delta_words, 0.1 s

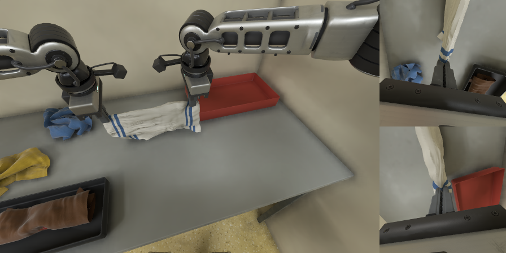R 7 322 385, -4 98 18, -25 -19 95, 3. L -240 325 320, -5 98 18, 25 19 -95, 2. Base. Head 0 49. Camera 487, 0 75 66, 100 0 0

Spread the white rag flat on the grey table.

R right 7 down 13 near 24 tipnear 1 tipright 1 close 3 L right 7 down 15 near 24 tipnear 1 close 2 B500500500 E500501
